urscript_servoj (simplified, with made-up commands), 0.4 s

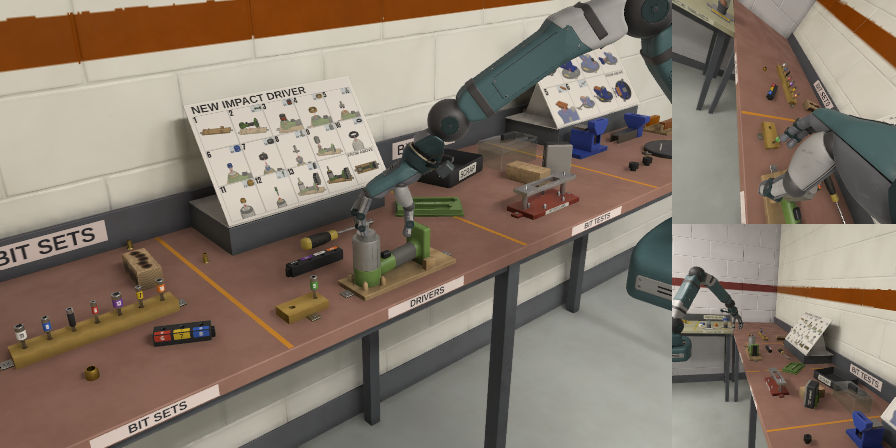R joints -40 25 101 16 0, 510 397 190, 0 0 -100, 77 64 0, 64, tips 15 7 125, 21 86 126, 4 87 125. Torso joints 755. Base. Camera -243 1228 690, 67 -63 -40, -70 -72 -4
servoj([-0.6973, 0.4440, 1.7686, 0.2813, 0.0010])
rq_move(85)
set_thumb([0.015, 0.007, 0.125])
set_index([0.021, 0.086, 0.126])
set_middle([0.004, 0.087, 0.125])
set_torso([0.755])
set_base([0.000, 0.000, 0.0000])

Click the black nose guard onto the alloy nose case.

servoj([-0.6952, 0.4425, 1.7715, 0.2798, -0.0003])
rq_move(84)
set_index([0.021, 0.087, 0.126])
set_middle([0.004, 0.086, 0.125])
set_base([0.000, 0.000, -0.1664])
